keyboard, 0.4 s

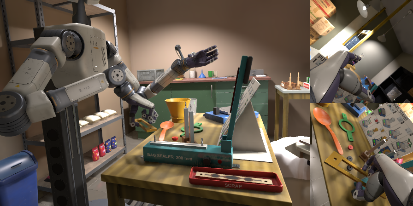R -53 215 800, -1 100 0, 94 1 35, 20, tips 17 22 107, 17 69 108, 7 45 63, -10 43 56, -22 42 51. L 220 -63 1012, -7 -12 -99, -97 22 4, 96, tips 15 12 123, 21 -106 124, 4 -106 125, -13 -107 122, -28 -104 102. Base. Camera 317, -1 16 99, 100 6 0

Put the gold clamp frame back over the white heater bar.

R> d14 r2 s44 q16 x15
